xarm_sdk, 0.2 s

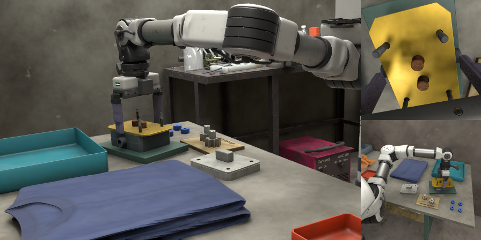R 739 -76 72, 0 0 -100, -76 -65 0, 110. Base. Camera 696 1056 328, -5 -97 -22, -100 6 -6
arm.set_servo_cartesian([738.6, -76.5, 72.3, -180.0, -0.2, -49.6])
arm.set_gripper_position(848)
base.move(0.0, 0.0, 0.0)

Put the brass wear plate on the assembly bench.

arm.set_servo_cartesian([738.5, -76.4, 72.3, -180.1, -0.7, -49.6])
arm.set_gripper_position(539)
base.move(-0.1, 0.2, 0.0)
